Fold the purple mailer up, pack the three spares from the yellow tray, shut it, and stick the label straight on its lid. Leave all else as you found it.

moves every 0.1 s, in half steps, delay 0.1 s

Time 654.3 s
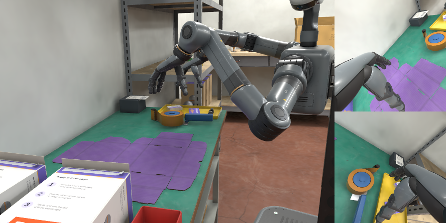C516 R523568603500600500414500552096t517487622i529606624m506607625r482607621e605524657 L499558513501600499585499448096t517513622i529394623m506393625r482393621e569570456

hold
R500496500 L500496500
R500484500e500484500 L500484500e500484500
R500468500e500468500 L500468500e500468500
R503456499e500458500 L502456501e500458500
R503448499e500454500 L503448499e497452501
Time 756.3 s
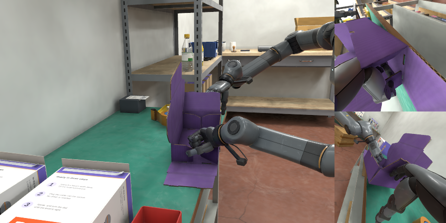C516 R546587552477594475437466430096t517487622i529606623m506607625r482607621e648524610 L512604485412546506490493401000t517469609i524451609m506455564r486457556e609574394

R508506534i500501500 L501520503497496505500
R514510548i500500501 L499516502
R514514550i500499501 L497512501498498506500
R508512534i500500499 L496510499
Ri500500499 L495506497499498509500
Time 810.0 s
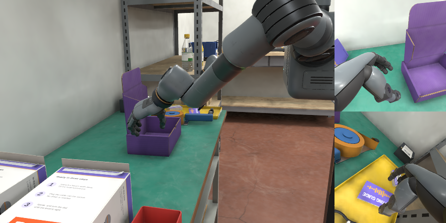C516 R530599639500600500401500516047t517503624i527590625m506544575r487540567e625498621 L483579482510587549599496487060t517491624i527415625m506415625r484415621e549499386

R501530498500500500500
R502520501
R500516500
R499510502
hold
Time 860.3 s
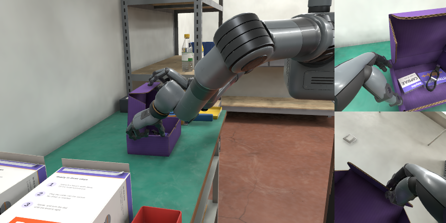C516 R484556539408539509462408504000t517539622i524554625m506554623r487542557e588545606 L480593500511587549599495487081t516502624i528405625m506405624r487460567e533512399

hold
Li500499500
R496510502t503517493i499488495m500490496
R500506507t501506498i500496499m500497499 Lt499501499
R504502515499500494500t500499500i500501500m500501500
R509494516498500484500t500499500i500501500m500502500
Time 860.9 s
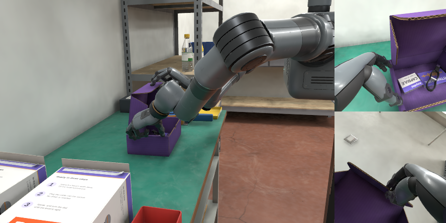C516 R485556539408539509461408504000t517538622i524555625m506554624r486542556e588545607 L480593500511586549599495487081t517503624i528405625m506405624r487460567e533512399

R511486512498502474500t499498500i500502500m500502500
R514474504497500469500t499498500m500502500 Lt499500500
R513466499497500465500t500494500i501507500m500506500r500499502e498460518 Lt499499501
R511456498496500463500t500488501i501513500m500512500r500499505e490450515
R510452499497500462500t500482501i502518498m500516500r500498506
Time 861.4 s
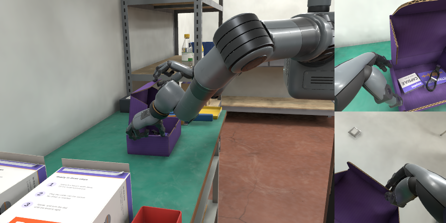C516 R488551540419559507441419505007t516535622i525559625m506559624r487542557e591539611 L480593500510586549599495487082t517503623i528405625m506405624r487460567e533512399

R508450503497502462500t500480501i502518499m500518501r500498506
R506452499497502462500t500484501i501514500m500515501r500499505 Lt499498500
R488464489496504463500t500491500r500500504 Li500501500
R468476483496506463500 Lt500498500
R455488492497506462500e447460472
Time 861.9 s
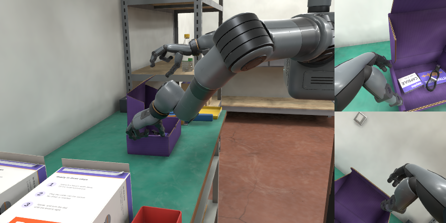C516 R490539538447585506416447509055t517511624i527583625m506582625r487540566e581524610 L480593500511587549599495487081t516502623i528405625m506405624r487460567e533512399

R452498504495504461500e456462473
R452504511494502462500e465468477
R453510512494500462500 Lt500497501
R453512512494500465500
R456514512494500465500
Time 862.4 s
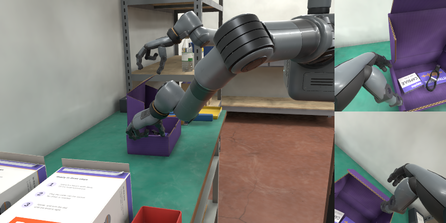C516 R480540539477597503404477512056t517511623i527583625m506583625r487540566e572516604 L480593500511587549599495487081t517503623i528405625m506405624r487460567e533512399

R463518509496500463500 Lt500497501
R468516508496500466500 Lt500496500
R482512505497500479500
R493506503
hold
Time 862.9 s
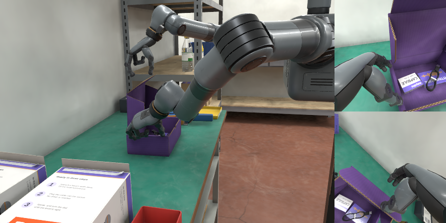C516 R472543540507600499401507512056t517511623i527583625m506583625r487540566e563513594 L480593500511586549599495487081t517503623i528405625m506405624r487460567e534512399

hold
R489520505497504486500
R482538509494508472500 Lt500495501i500502500
R489538505497506479500
R507530500
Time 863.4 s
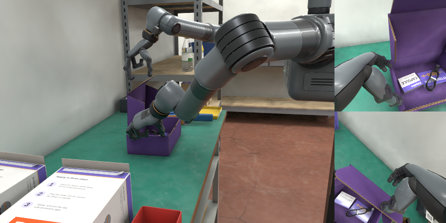C516 R470548541519598496403519516056t516511623i527583625m506583625r487540566e560514590 L480593500511586549599495487081t517502623i528405624m506405624r487460567e533512399

R529524496501502506500
R548522493503504514500
R553524492503504517500t500500501
R552528491502502516500t500499501
R547530491502502516500 Lt500494501
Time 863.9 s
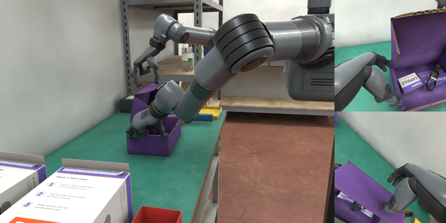C516 R479553539512599498402512518055t517511623i527583625m506583625r487540566e565518597 L480593500511586549599495487081t517502623i528405624m506405624r487460567e533512399

R546534492503504517500e531514530 Li500501501
R543538493504504515500e528514526
R542542492503504514500e524524518
R538546494503504514500t500503500i500498500m500497500
R532544495503502514500t501506499i500497499m500496499r500500498
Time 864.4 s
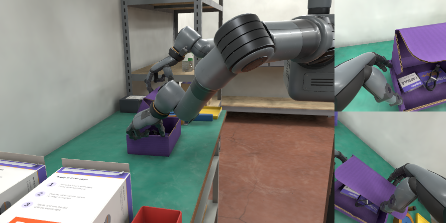C516 R491562537496600501402496521058t516509624i527584625m506583625r487540566e573523604 L480593500511586549599495487080t517501624i528405625m506405624r487460567e534512399

R518530498502502508500
Rt500506499i500497500m500496499r500500497
R497506501500500500500t500506500i500496501m500495500
Ri500496500r500500498 Li500501500
Rt500505500i500496500m500496500r500500497
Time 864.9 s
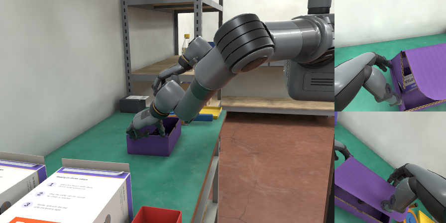C516 R496567536489599502403489523049t517514623i527580625m506579624r487540564e576527606 L480593500511586549599495487080t517502624i528405625m506405624r487460567e534512399

Ri500497500m500496500 Li500501499
R498504503501500503500t500505500i500496500m500496500r500501498
R501508503504500515500r500501500
R504514501507500529500t501506499i500496499m500495499r500501501 Lt501494501
R503520502507500533500t501506499m500495499r500500502
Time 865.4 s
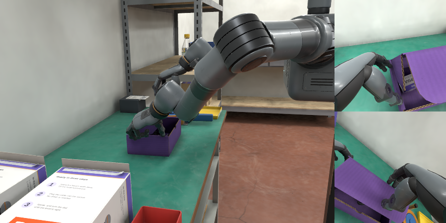C516 R496568536485599504404484523042t517517624i526576625m506576625r487541560e577528606 L480593500511586549599495487080t517502624i528406624m506405624r487460567e533512399

R499524502507500533500t501506499i500496500
R496526502508500534500e512526501 Li500501501
R496528502508500534500t500506499m500497500r500500501e511528498 Li500500501
R496530502508500534500i500498500e509528497
R496532502508500532500e509532494 L501512506501498503500t500496500i500499500
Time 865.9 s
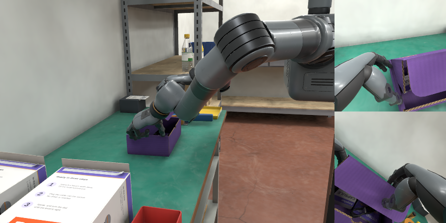C516 R495572536455589510414454520036t517520623i526572625m506572624r487541562e581535607 L480593500511586549599495487079t517501624i528406625m506405624r487460567e533512399

R496532502507500529500t501505500m500498500e507532493 L501510506502498511500
R498532503506500523500i500498500m500498500r500500499 L503506507502498518500
R498522503503500514500 L504508505502498516500
Rt501501500i500499500r500500498
Rr500501498
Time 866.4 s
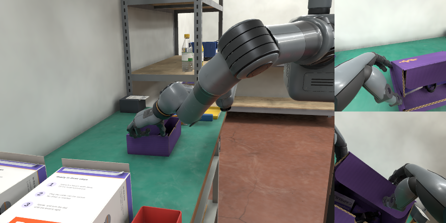C516 R496577536436575515427434517031t517523623i526571625m506570624r487541562e582542605 L480592500504586551599503487080t517501623i528405625m506405624r487460567e535515397

Rt501499500i500501500r500501498
R493510503501500503500t501498501m500501500r500500499 L499514504501496503500
R501522503502500511500t501498501i500502500r500499501 L500514500501486503500
R509536501506502521500t500498501r500499502 L501514496499474502500
R512546501507502529500r500499503 L501514498498480503500
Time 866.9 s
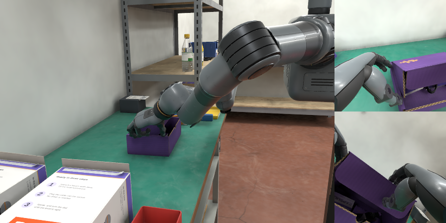C516 R496578536433573515429431517034t517521623i526572625m506571624r487541560e583543605 L480592499502586551600503491080t517502623i528405625m506405624r487460567e536516396

R510546499506500531500t500499500
R507528500502500508500r500500502e502510494 L501514506t501495501
R503508502496500481500
R501496503492500466500t500503500r500500501
R501496503491500463500t500507499i500497499m500497499r500500499
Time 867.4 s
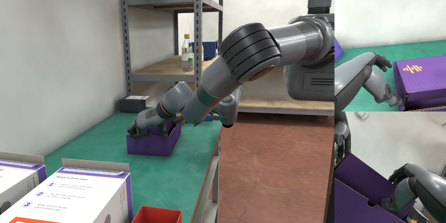C516 R499585535426565517436424515039t517518624i526573625m506573624r487541564e584548603 L480592498498586551600503499081t517502623i528405625m506405624r487460567e536516396

R499498502491500463500t500509499r500500498
R499502502491500463500e492476509 L501512506t500495501
R502504501491500463500t501506499i500497500m500495499r500501498 L501504503
R503510502493500464500 L498494499
R504516501492500468500t500503499i500498500 L496486488
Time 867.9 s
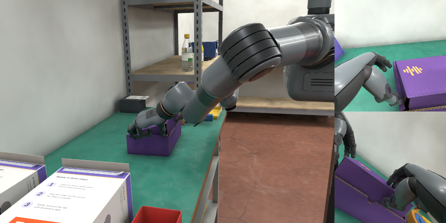C516 R501585535453588511415452520033t517523623i526572624m506573624r487541562e584542606 L480592498498586551600503498079t517501624i528405625m506405624r487460567e536516396

R506520499493500471500t500502500r500500499 L494482479501498503500t500499500
R507522497494500479500t500500501m500498500r500500498 L498488484t500503500
R506522499498500489500t500495501i500503501m500503501r500499505 Lt500504499
R501522498499500494500 L500500500
R500520500m500504501
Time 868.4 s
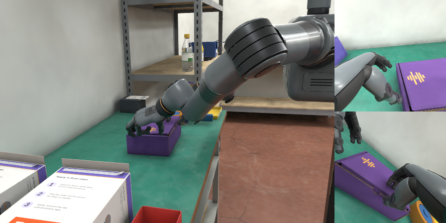C516 R503591534473596506406473522030t517524623i526571624m506571624r487541561e583542606 L479589495496586551600505499078t517500624i528405625m506405624r487460567e538514393

Ri500501500r500500502e497498498
Rr500500501
R499504502
hold
hold
hold
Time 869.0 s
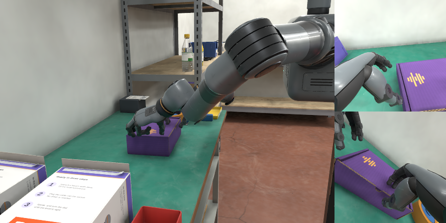C516 R503593534474596506406473522036t517520623i526573625m506573624r487540566e583542606 L479589495496586551600505500080t517501623i528405625m506405624r487460567e538514393

hold
L498502499
Rm500501501
Ri500500499
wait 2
R500492500t500504500i500497500m500496500 L499488502t500493500i500505500m500506500
R500478500i500497501 L499474502t500487500i499511500m500511500
R497454501 L500450500t500487500i499511500m500512500
R498440506t500503499i500500501 L501434498t500488500i499511500m500512500e511458495
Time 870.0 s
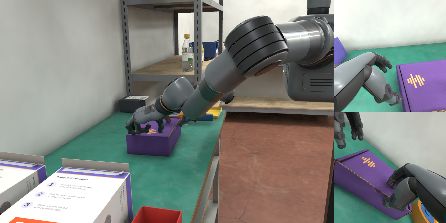C516 R503591534475597506406474522031t517523623i526571624m506571625r487540566e583541606 L479586495496586551600504500069t517495623i528410625m506411624r487460567e539513393

R495448540501502503500t501510498i500496499m500495499r500500498 L503452499t500489500i499511500m500512500e508466496
R488466576t500501500i500498500m500499500r500499500 L502484501t500501500i500501500m500501500
R483480597501502503500t500505499i500495499m500496499r500500499 Lt500493499i500504499m500503499r500500499
R482482599502500504500t499495501i500501500m500502500r500500501e557456540 Lt500501500i500503500m500502500r500499500
R483484597502500504500e554456534 L500500500t500497500i500505500m500505500r500500501
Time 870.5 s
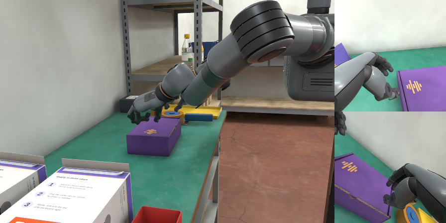C516 R500580551473596506407472523021t517529622i525567624m506566624r487540566e593530615 L479577495496586551600505500044t517483623i526422624m506423624r487460566e540507392

R483484597501502506500m500503501e553460528 Lt500497500i500504500r500500501
R483488597 Lt500488498i500505499m500504499r500500499
R483490597501500506500 Lt500499500i500502500m500501500r500500499
R483492597 Lt500497500i500502500m500502500
R483494597502502504500 Lt500504501i500499501m500499501
